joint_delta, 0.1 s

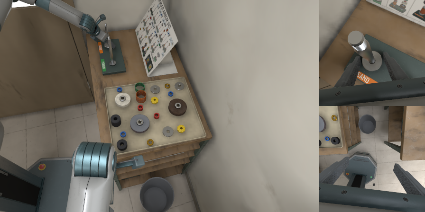R joints 98 34 -80 116 -77 100 -96, 507 -125 342, 0 0 -100, 0 -100 0, 128. L joints 66 95 -101 96 53 -40 74, 425 794 49, 33 37 -87, 74 -67 0, 65. Torso joints 780. Base. Camera 589 -253 1020, 11 51 -85, 99 -7 8

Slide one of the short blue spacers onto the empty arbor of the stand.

L502504505503505495493507 B500500500
